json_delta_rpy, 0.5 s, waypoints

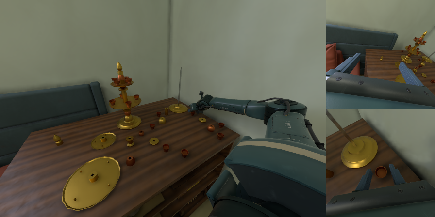R 504 -673 40, 63 -37 -69, -50 -87 1, 50. L 468 313 337, 86 -42 -29, -44 -90 0, 110. Base. Head -39 29. Camera 100 -57 440, 68 -55 -48, -63 -78 0

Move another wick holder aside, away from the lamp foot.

{"right": {"position": {"x": 0.4, "y": -0.1, "z": -14.5}, "rotation": {"roll": 0.0, "pitch": -0.2, "yaw": 0.8}, "grip": 0.44}, "left": {"position": {"x": -0.2, "y": 0.1, "z": -0.3}}, "head": {"pan": -0.1, "tilt": 0.0}}
